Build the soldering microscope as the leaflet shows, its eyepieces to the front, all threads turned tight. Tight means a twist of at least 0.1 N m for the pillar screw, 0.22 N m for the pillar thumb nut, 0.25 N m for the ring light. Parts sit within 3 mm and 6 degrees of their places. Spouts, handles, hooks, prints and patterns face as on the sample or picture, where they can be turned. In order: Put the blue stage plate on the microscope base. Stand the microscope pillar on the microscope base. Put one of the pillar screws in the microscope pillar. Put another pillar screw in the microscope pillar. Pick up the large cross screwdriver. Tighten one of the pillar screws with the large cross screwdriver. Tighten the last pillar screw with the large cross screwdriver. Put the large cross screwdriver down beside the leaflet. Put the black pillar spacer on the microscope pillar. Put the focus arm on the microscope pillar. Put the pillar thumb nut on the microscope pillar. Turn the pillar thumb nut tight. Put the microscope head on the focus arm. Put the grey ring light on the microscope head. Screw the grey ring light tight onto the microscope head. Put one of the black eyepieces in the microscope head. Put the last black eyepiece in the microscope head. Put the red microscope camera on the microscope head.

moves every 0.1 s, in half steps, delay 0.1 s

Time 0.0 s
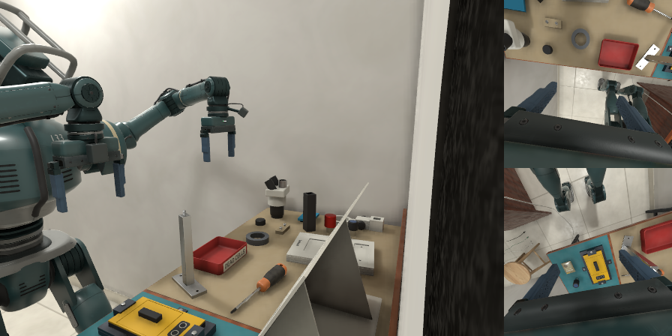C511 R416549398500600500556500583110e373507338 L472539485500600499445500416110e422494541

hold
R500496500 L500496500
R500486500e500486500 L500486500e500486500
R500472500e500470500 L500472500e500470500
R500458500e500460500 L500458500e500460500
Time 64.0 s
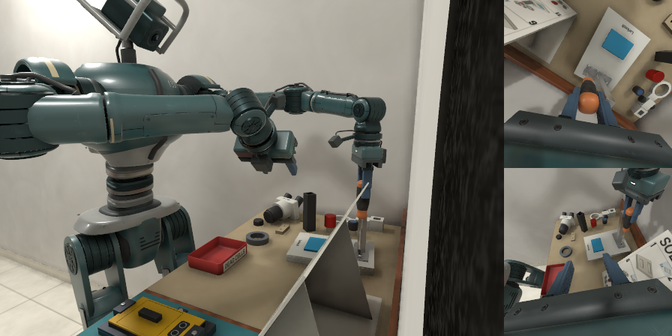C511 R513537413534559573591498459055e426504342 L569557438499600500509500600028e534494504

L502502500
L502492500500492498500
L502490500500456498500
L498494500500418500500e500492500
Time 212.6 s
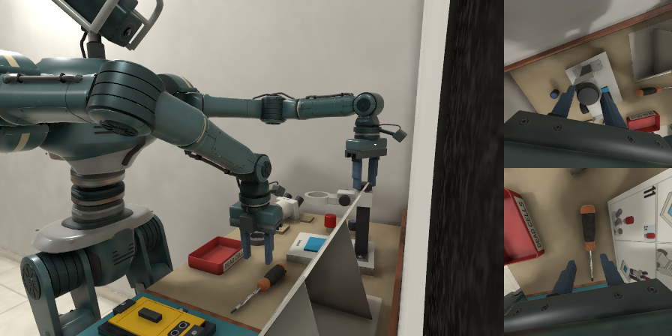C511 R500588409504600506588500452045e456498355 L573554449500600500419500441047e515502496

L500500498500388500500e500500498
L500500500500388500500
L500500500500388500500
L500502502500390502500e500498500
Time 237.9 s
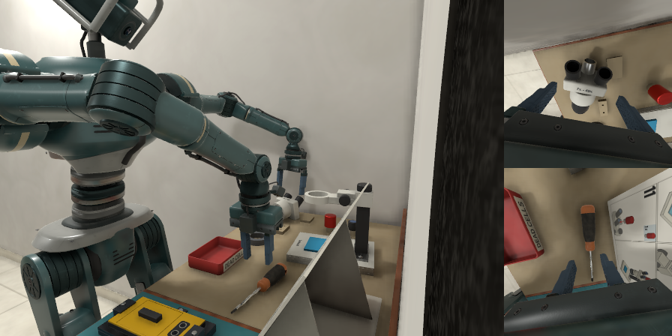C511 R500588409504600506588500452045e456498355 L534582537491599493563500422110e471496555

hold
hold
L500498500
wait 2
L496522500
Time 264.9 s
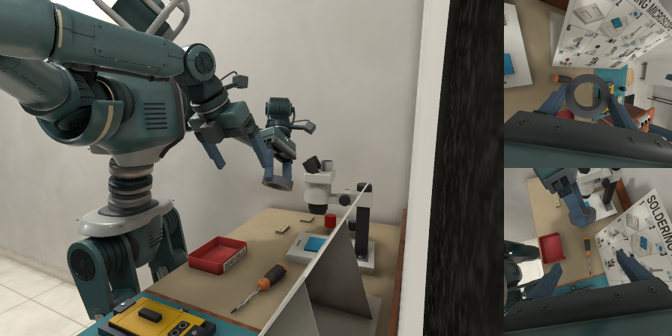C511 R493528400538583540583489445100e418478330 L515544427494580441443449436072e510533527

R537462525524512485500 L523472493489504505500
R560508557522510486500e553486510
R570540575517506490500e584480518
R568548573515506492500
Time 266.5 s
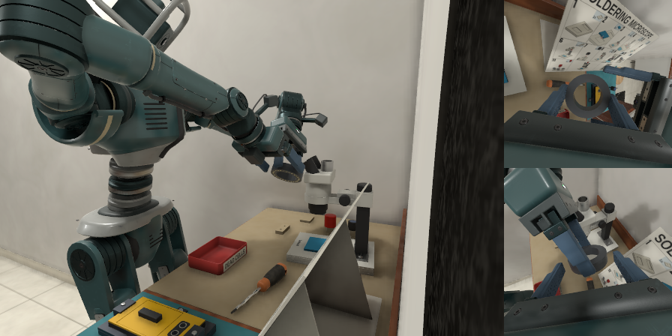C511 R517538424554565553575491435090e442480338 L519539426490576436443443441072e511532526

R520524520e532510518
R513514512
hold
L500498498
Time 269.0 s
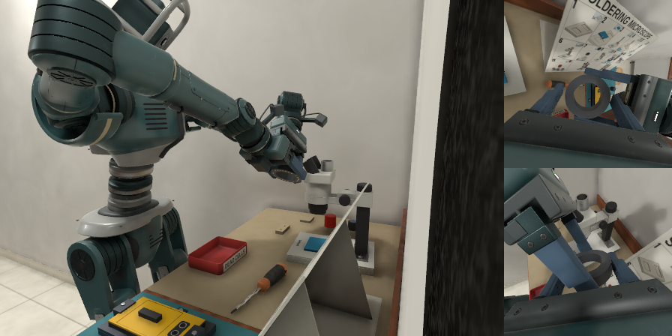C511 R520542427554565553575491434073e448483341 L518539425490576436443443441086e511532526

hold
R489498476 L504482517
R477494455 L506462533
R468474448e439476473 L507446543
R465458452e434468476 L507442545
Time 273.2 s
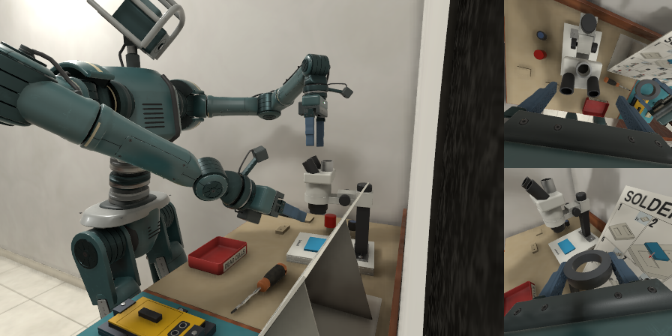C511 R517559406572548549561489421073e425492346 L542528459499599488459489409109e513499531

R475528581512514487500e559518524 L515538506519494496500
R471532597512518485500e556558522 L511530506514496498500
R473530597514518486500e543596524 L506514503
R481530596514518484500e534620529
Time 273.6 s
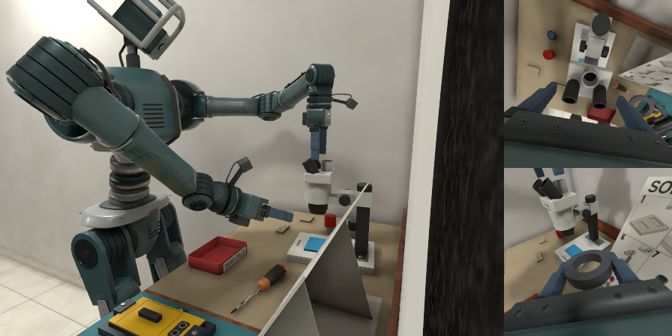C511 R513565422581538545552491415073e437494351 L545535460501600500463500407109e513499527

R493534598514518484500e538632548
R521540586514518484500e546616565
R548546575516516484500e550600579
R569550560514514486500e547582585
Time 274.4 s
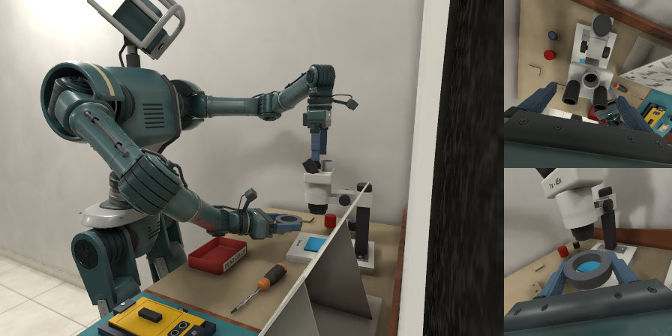C511 R528582454594512530531499405073e454534378 L545535460501600500463500407109e513499526

R574494522e530496544
R568490519e527492540
R560490518500500500500e523492537
R537496511
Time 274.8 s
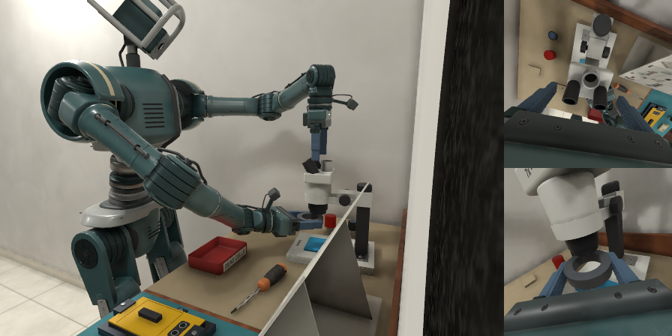C511 R544582459595511530530500405073e460535389 L545535460501600500463500407109e513499526

R516498502
hold
R500498500
hold
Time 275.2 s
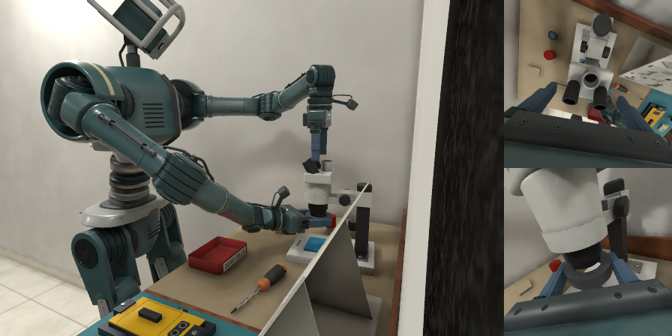C511 R549581460595511530530500405073e462534392 L545535460501600500463500407109e513499526

R498496500498500498500 L500518500
R494492499 L500542500
R494494497498500498500 L500558500
L500560500500498502500
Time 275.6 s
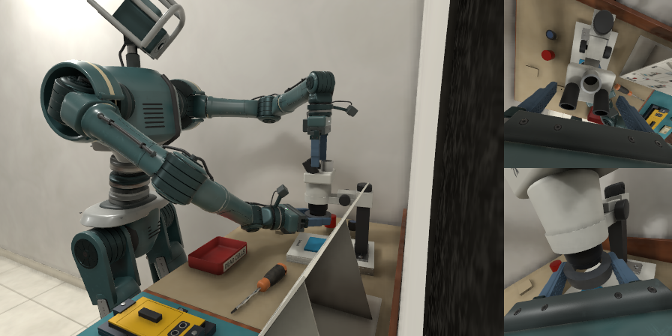C511 R548580460595510529530499405073e462534391 L545541460501600500463500407109e513502527

R500500500 L498556500
L500548500
L500532500
L500512500
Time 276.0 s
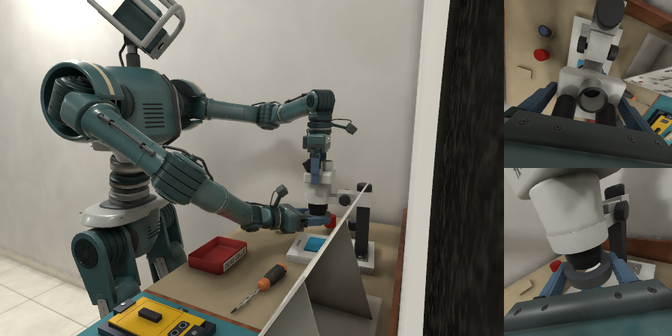C511 R548580460595510529530498405073e462534391 L545552460500600500464500407109e512508528

hold
L500500502498500500460
L500500502500500500460
L500500500500500500460
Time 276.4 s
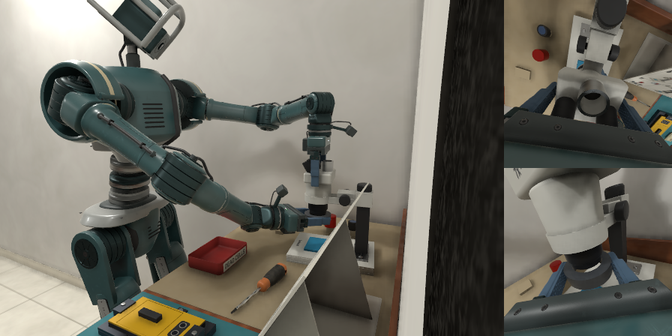C511 R548580460595510529530498405073e462534391 L545553460500600499464499407101e512509528

L500500500500500500460
L500500500500500500490
L500500500500500500490
L500500500500500500490
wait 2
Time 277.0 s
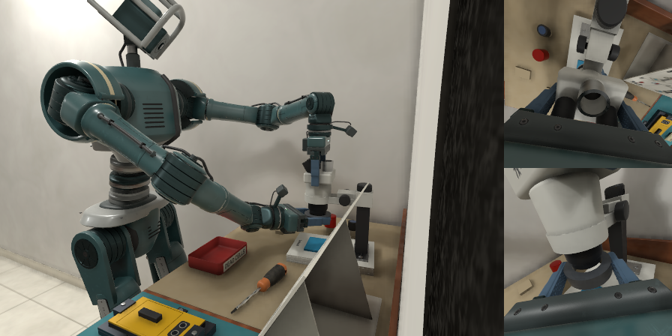C511 R548580460595510529530498405073e462534391 L544553460500600499464499407096e512509528

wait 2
R500492500500500500506
R500486500
R500484500
R500488500
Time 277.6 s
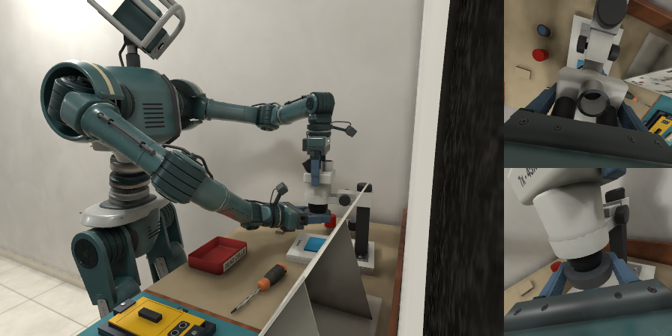C511 R548578460595510530530498405073e462533391 L544553460500600499464499407096e512509528

R500492500500500500506
hold
hold
R500496502500490500500 L500500500500546500500
R500498502500482500500 L500500500500592500500
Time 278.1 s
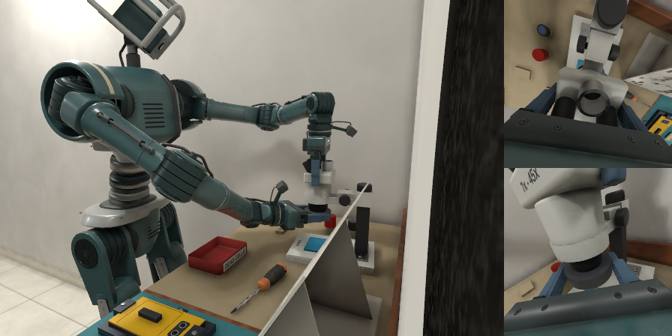C511 R548578460595510529530498404073e462533390 L544552460500600499464499407096e512509528

R500498502500478498500 L500500500500612498500e501488504
R500498502500480498500 L500500500500610498500
R498498502500480500500 L500500500500610500500
R498498502500480500500 L500500500500610500500
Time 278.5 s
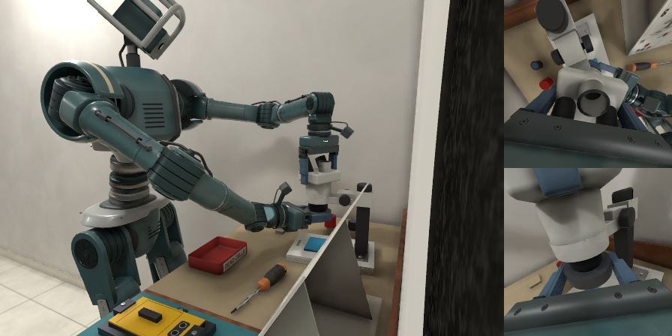C511 R548578461590510543543498410073e462531387 L544553460500600500410500455096e513507528

R499496504500480500500 L500500500500612500500e502488500
R500498502500480500500e507482495 L500500500498612500500
R498498502498480500500 L500500500498610500500
R498498502498480500500 L500500500500612500500
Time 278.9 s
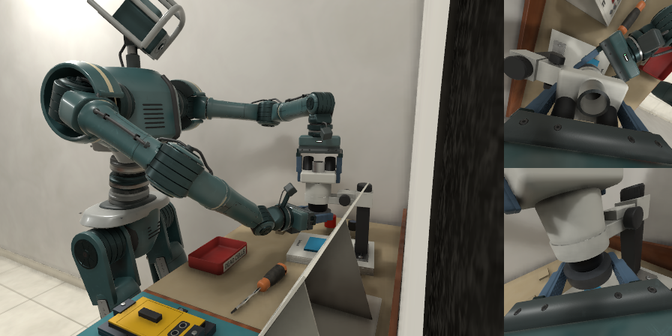C511 R547578461582510556556498417073e462528385 L544552460500600500406500534096e513505529

R498498502500480500500 L500500498500610500500
R498498502500478500500 L500500500500610500500
R500498502500478500500 L500500500500610500500
R500498502500480500500 L500500500500610500500e499490504
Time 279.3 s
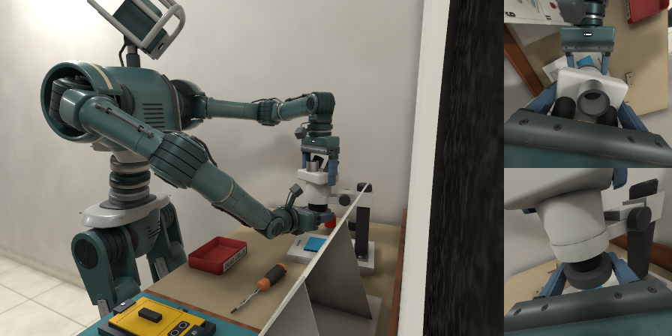C511 R547578462573511568569498427073e465524385 L544552460500600500461500592096e513505529

R500498502500480500500 L500500500500610500500
R500498502498480500500e509492511 L500500500498612500500
R498498502498480500500 L500500500500612500500
R498498502500482500500e505502511 L500500500500604500500
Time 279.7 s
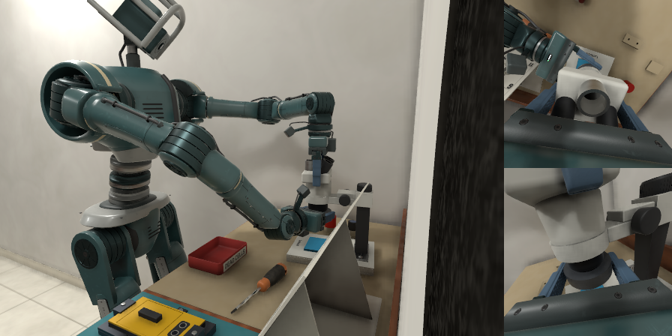C511 R546578462561511579579498439073e468520388 L545552460500600500540500592096e513503529

R500498502500488500500 L500500500500564500500
L500500500500524500500
hold
hold
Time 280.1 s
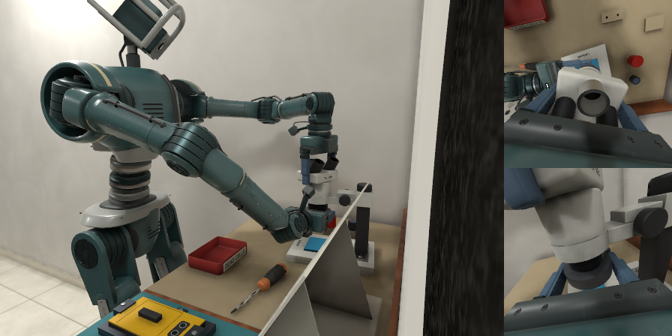C511 R546578462553512584585499447073e468520390 L545552460500600500579500561096e513503529

R500498500500500498511
hold
hold
hold
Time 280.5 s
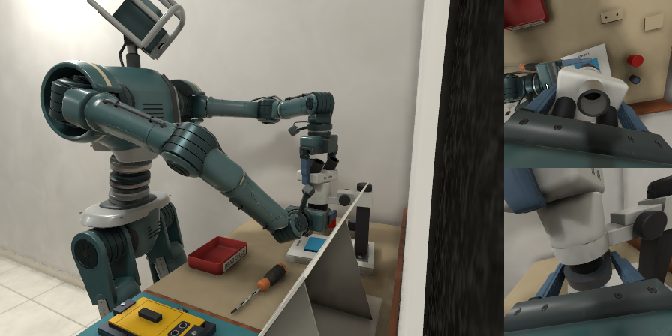C511 R546577462553511584584498447084e468520390 L545552460501600500579500561096e513503529

R500504498500502502500 L500500500498492502500
R502502498500506500500 L500500500500454502500
R502500498500512500500 L500500502500414502500
R500502500500514500500 L500500502500392500500e500502502
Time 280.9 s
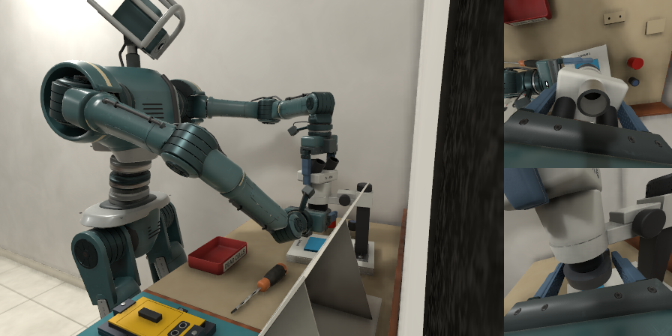C511 R546577462555511583583498445084e468521390 L545552460500600500570500571096e513503529

R500500500500514500500 L500500502500390502500
R502500498500512500500 L500500500500388502500
R502500498500512500500 L500500500500390500500e500502500
R502500498500514500500 L500500500500390500500
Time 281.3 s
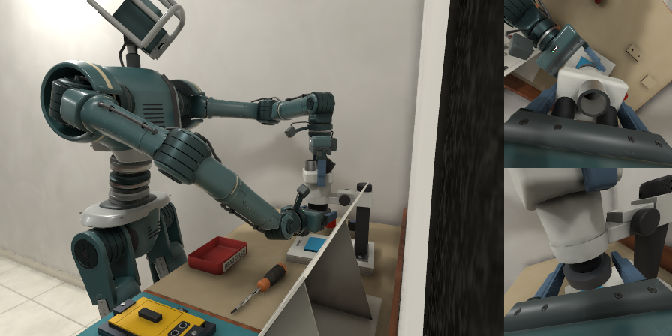C511 R547577462563511577577498437084e465523386 L545552460500600500497500600096e513504529

R500498500500514500500 L500500500498390500500
R500498500500512500500 L500500500500388500500
R500500498500512500500 L500500500500390500500e500500500
R500500498500514500500 L500500500500390500500
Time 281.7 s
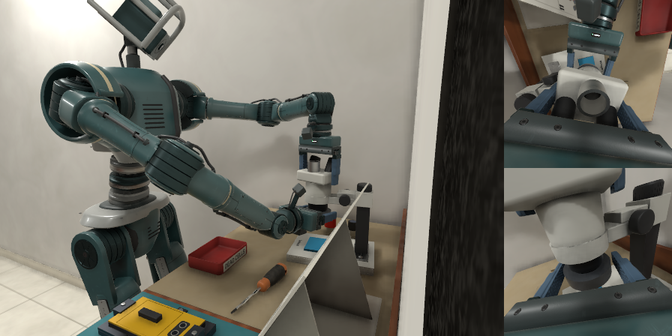C511 R547577462570511570571498429084e462528384 L544553460500600500425500567096e513505528

R500500498500514500500 L500500500500388500500
R502500498500514500500 L500500500500388500500
R502498500500512500500 L502498500500388500500
R500498498500512498500 L500498500500390500500e500500500
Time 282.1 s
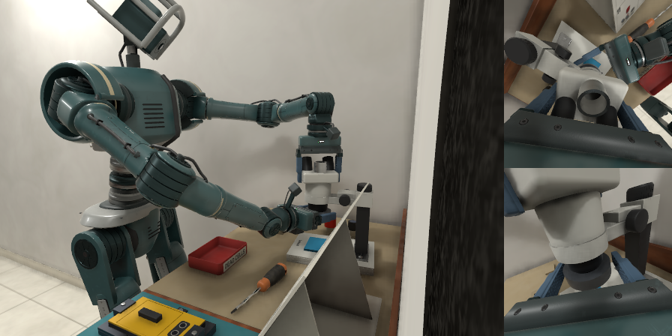C511 R547577461577511563563498422084e458533383 L544553460500600500400500491096e513506528

R500500498500514498500e483526504 L500498500500390500500
R500500498500514500500 L500498500500390500500
R500500500500512500500 L500498500500390500500
R500500498500512500500 L500498500500388500500
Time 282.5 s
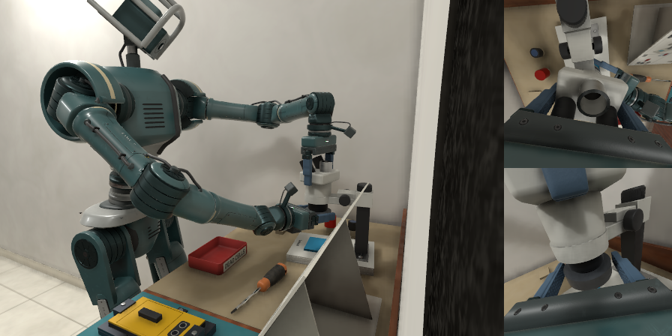C511 R547577461583511555555498417084e455538383 L544553460500600500438500422096e513507528

R502500498502514500500 L500498500500388500500
R502498498502514500500 L500498500500388500500
R500500500500512500500 L500498500500390500500e500502498
R500500500500514500500 L500498500500388500500
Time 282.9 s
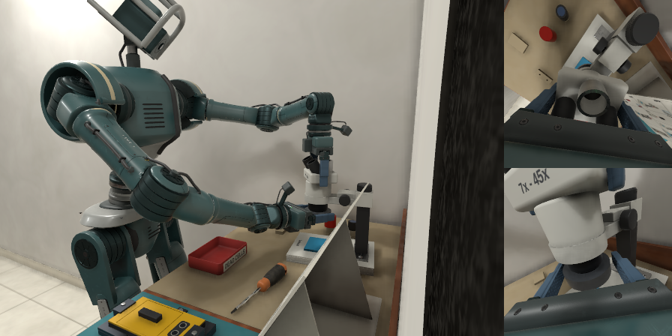C511 R548577461588510546547499412084e454540384 L544553460500600499515499401096e512510528

R500500500500514498500 L502498502500390502500
R500498500500514498500 L500498500500388502500
R500500498500514500500 L500498500500388500500
R500500498500512500500 L500498500500390500500e498506498
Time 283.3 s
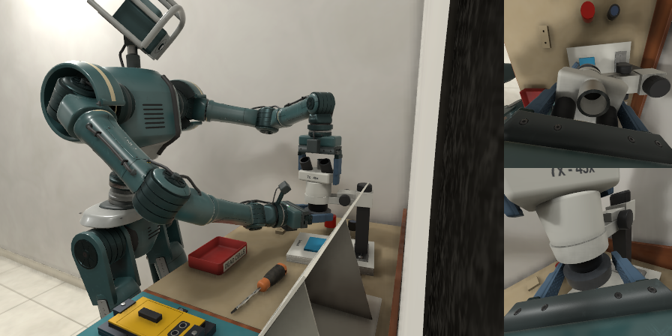C511 R548577461592510537538498407084e455541386 L545553460500600499583500444096e512512527

R500500498500512500500 L500498500500398500500
R500500498500508500500 L500498500500434500500
hold
hold
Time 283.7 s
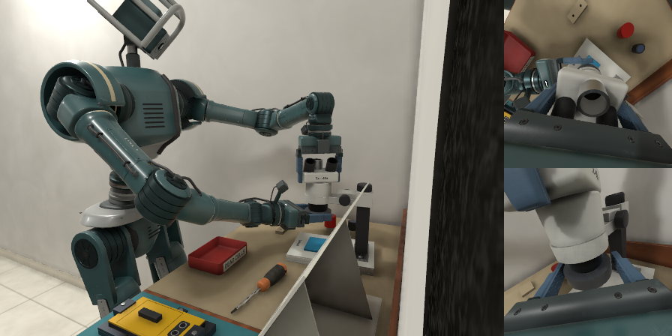C511 R548577460595510530530498405084e455543389 L544553460500600500600500508096e511513526

R500500502500500500497
hold
R500500500500500500497
hold
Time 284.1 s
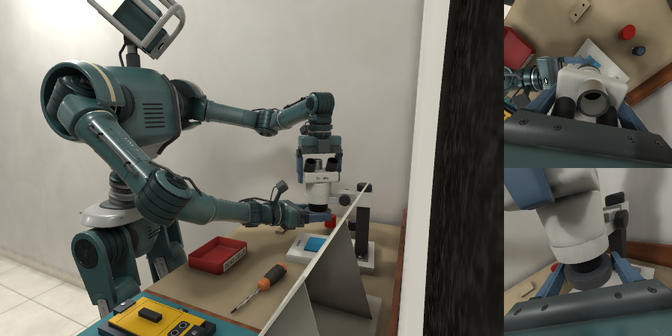C511 R548577460595510530530498405081e455543389 L545553460500600500600500510096e511513526

R500500500500500500497
hold
R500498500500500500497
hold
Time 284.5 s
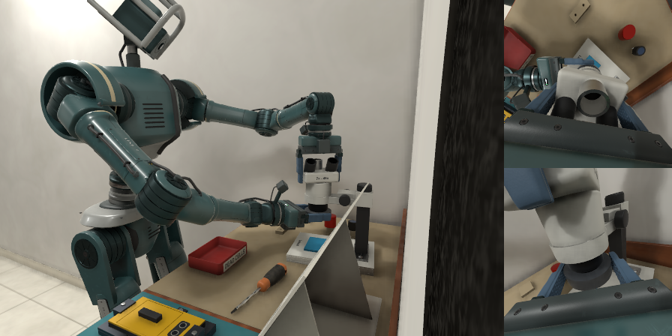C511 R548577460595510529530498405076e455543389 L544553460500600500600500510096e511513526

R500500500500500500497
hold
R500500498500500500497
hold
L500498500500506500500
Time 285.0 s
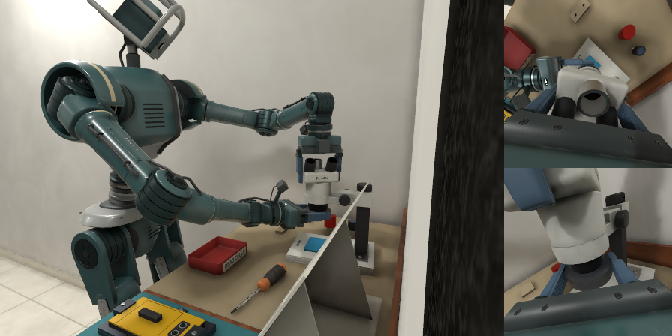C511 R548577460595510530530498405071e455543389 L545553460500600500600500510096e511513526

R500500500500496500500 L500498500500544500500
R500500500500490500500 L500498502500586500500
R500500500500486500500 L500498500500608500500
R500500500500486500500 L500498500500612500500e503484505
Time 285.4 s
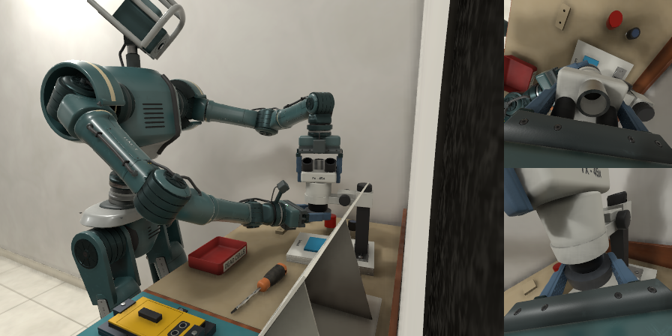C511 R548577461593510534535498406071e455542388 L544553460500600500595500468096e511513527

R500500500500486500500 L500498500500612500500
R500500500500488500500 L500498502500610500500
R500500500500488500500 L500498502500610500500
R500500500500486500500 L500498500500612500500
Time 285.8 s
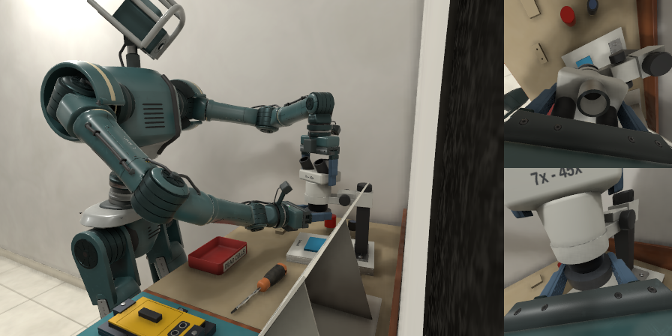C511 R547577461590510543544498410070e454541385 L544553460500600499542499409096e512511528

R500500500500486500500 L500498500500612500500e501488504
R500500500500488500500 L500498500500612500500
R500500500500488500500 L502498500500610500500
R500500500498486500500 L500498500500610500500
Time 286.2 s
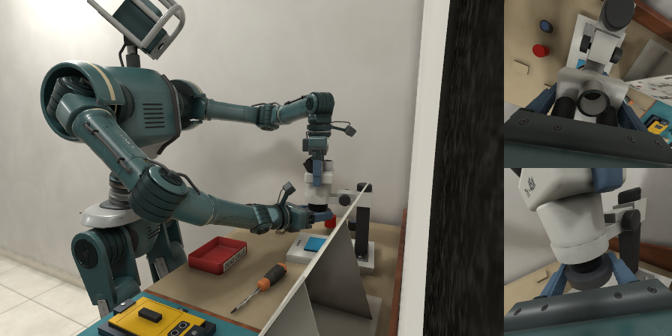C511 R547577461585510552553498415070e454540384 L544553460500600499462499407096e512509528

R500500500498486500500 L500498500500612500500e502486502
R500500500500488500500 L500498500500612500500
R500500500500488500500 L500498500500612500500
R500502500498488500497e512484498 L500498500500610500500
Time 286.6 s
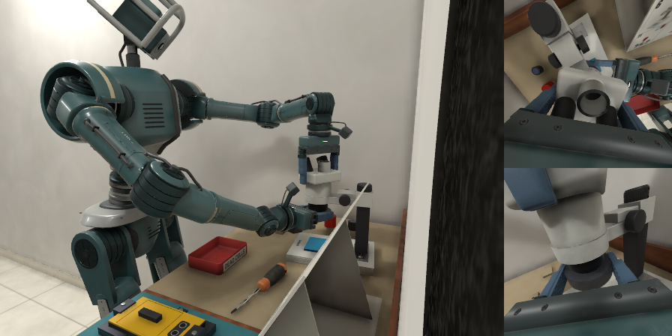C511 R547577462579510560561498421070e455537383 L544553460500600499407500464096e513507529

R500502500498488500500 L500498500500614500500
R500502500500488500500 L500498500500614500500e502488500
R500502500500486500500 L500498500500610500500
R500502500498486500500 L500498502500610500500
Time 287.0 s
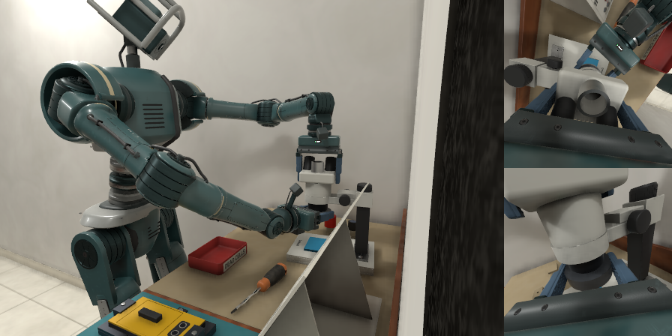C511 R547577462573510568568498427070e458533383 L544553460500600500410500544096e513505529

R500502500498488500500 L500498500500610500500
R500502500498488500500 L500500500500610500500
R500502500498486500500 L500500500500612500500e500492502
R500502502498486500500 L500500502500612500500
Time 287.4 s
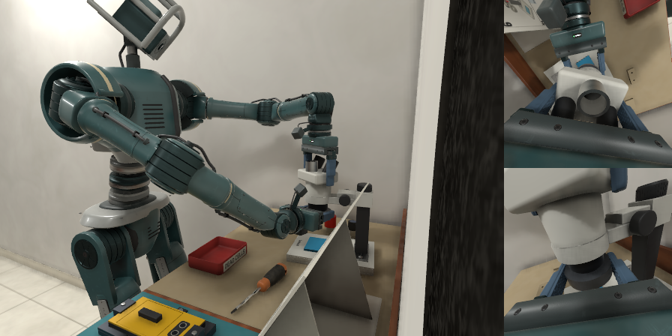C511 R547577462565511575575498434070e463527384 L544553460501600499470501596096e513505529

R500504502500488500500 L500500502500610500500
R500504502500488500500 L500500500500610500500
R500504500498488502500 L500500500500610502500
R500504500498488502500 L502500500500602502500e500490502
